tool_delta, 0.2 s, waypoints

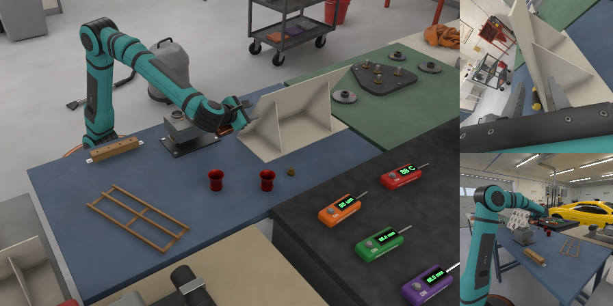R 78 852 1309, 66 35 67, 47 50 -73, 40. Base. Camera 1030, 0 62 78, 100 0 0

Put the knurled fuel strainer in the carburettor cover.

R500500462500500500500 B500500500
